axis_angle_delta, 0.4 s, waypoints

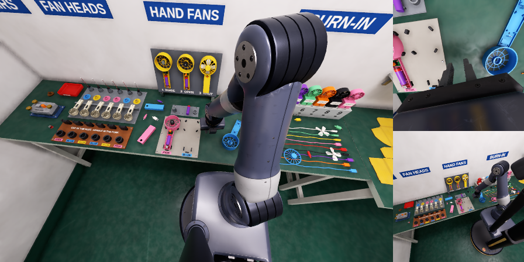R 388 134 85, 16 3 -99, 18 -98 0, 26. Base. Camera 7 162 743, 49 6 -87, 11 -99 0

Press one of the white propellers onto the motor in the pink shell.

position: -0.4 -14.4 0.0; rotation: -0.12 0.28 0.95 7.0
base: 0.0 0.0 0.0
